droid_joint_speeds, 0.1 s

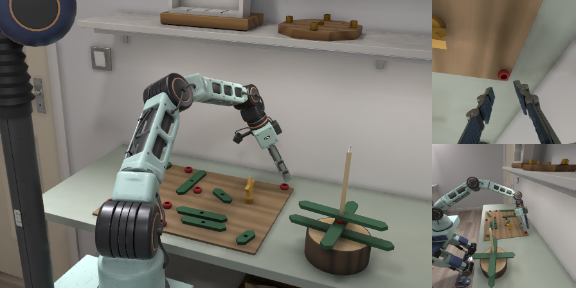R joints -18 57 -37 60 8 53 55, 739 -115 74, 24 -41 -88, 86 51 -1, 44. Torso joints 317. Base. Camera -661 -467 746, 85 36 -38, 39 -92 2

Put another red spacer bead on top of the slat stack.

[0.03, 0.08, 0.02, -0.08, 0.01, 0.00, 0.02, 0.68, 0.000, 0.000, 0.000, 0.00]
